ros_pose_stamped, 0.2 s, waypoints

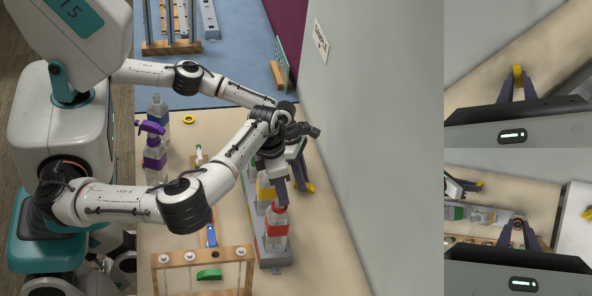R 553 -157 251, 24 0 -97, 0 -100 0, 28. L 697 78 21, 28 -26 -92, -50 -86 9, 22. Base. Camera 268 -1012 1241, 11 72 -68, 99 -13 2
right_pose: {position: {x: 0.5532, y: -0.1568, z: 0.2508}, orientation: {x: -0.992, y: 0.001, z: -0.123, w: 0.001}}
right_gripper: {position: 0.0281}
left_pose: {position: {x: 0.6966, y: 0.0781, z: 0.0210}, orientation: {x: 0.950, y: -0.244, z: 0.171, w: 0.093}}
left_gripper: {position: 0.0217}
base: {forward: 0.0000, left: 0.0000, turn_left: 0.000}

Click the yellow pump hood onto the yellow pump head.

right_pose: {position: {x: 0.5532, y: -0.1567, z: 0.2511}, orientation: {x: -0.992, y: 0.000, z: -0.123, w: 0.001}}
left_pose: {position: {x: 0.6963, y: 0.0778, z: 0.0212}, orientation: {x: 0.950, y: -0.244, z: 0.171, w: 0.093}}
left_gripper: {position: 0.0103}
base: {forward: -0.0005, left: 0.0000, turn_left: 0.000}
